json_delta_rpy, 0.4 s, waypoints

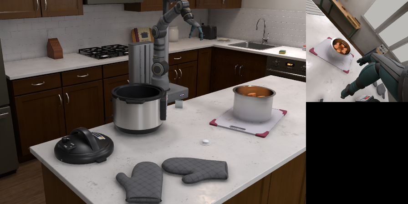R 415 -31 456, 0 0 -100, 100 1 0, 81, tips 13 -9 104, 18 88 105, 3 88 105. Base. Camera 1816 -1592 753, -71 62 -33, 65 76 0

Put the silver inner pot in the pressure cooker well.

{"arm": {"position": {"x": 74.8, "y": 36.6, "z": -67.6}, "rotation": {"roll": 0.0, "pitch": -2.0, "yaw": 3.9}, "grip": 0.61, "thumb": {"thumb_x": 0.1, "thumb_y": 19.5, "thumb_z": 0.9}, "index": {"index_x": -0.1, "index_y": -19.4, "index_z": 1.0}, "middle": {"middle_x": 0.0, "middle_y": -19.6, "middle_z": 0.0}}}
